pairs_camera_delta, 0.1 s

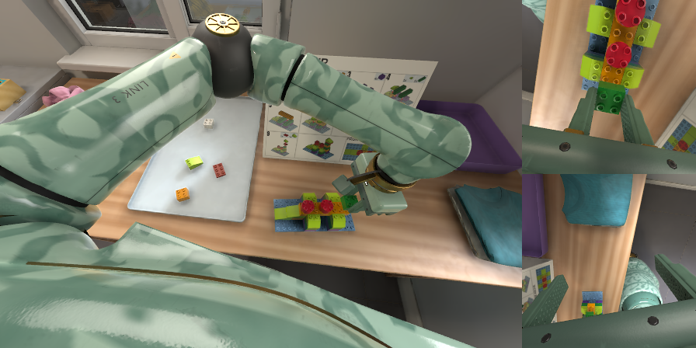R 558 10 166, 0 49 87, 24 85 -47, 110. L 216 64 412, 0 48 88, -2 -88 48, 31. Base. Camera 507, 0 -48 -87

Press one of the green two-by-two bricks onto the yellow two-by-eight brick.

R: position x=+0 y=+0 z=+0 | L: position x=+0 y=+1 z=+3 rotation rx=+0.0 ry=+0.0 rz=-0.1 grip=-31 | base forward=+0 left=+0 turn_left=+0.0
